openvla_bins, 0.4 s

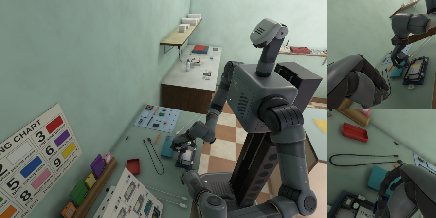R 94 255 1026, 3 85 52, -89 -21 40, 0, tips 17 34 108, 25 56 108, 6 45 63, -14 43 56. L 118 317 749, -8 47 88, 40 82 -40, 0, tips 16 -41 123, 24 -52 125, 6 -51 124, -13 -52 121. Base. Camera 1687, -3 -80 -60

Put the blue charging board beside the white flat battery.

146 157 95 125 126 133 0 128 128 128 128 128 128 128 128 128 128 128 128 128 128 128 128 128 128 0 128 128 128 128 128 128 128 128 128 128 128 128 128 128 128
